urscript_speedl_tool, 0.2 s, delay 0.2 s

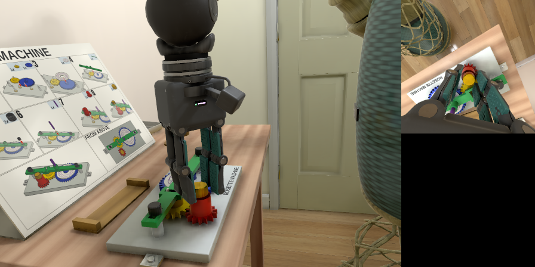R -20 195 410, 0 100 0, -88 0 -47, 32. Camera 268, -2 29 96, 100 8 0

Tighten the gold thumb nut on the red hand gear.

speedl(in_tool([-0.001, 0.000, -0.002, 0.00, 0.00, -2.04]), a=5)
rq_move(182)
